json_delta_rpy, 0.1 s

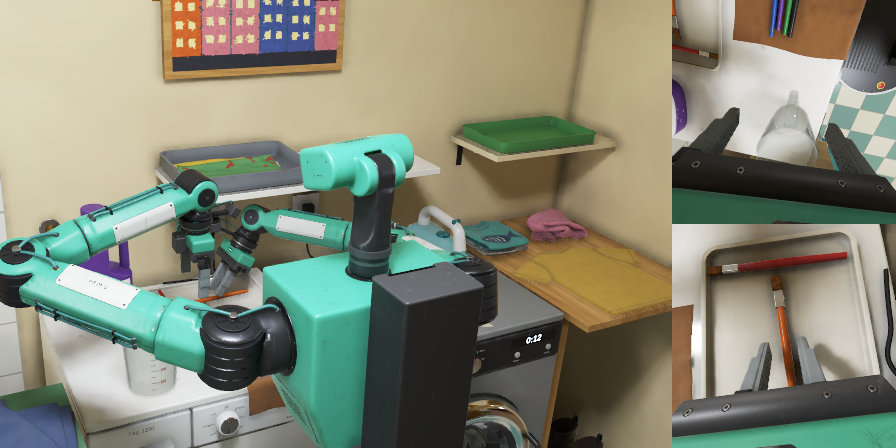R 754 10 38, -1 55 -84, 100 4 2, 31. L 467 171 225, 10 0 -100, -100 1 -10, 101. Base. Camera -1005 691 991, 80 -47 -38, -49 -87 5

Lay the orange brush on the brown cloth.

{"right": {"position": {"x": -0.2, "y": 0.3, "z": -1.8}}}
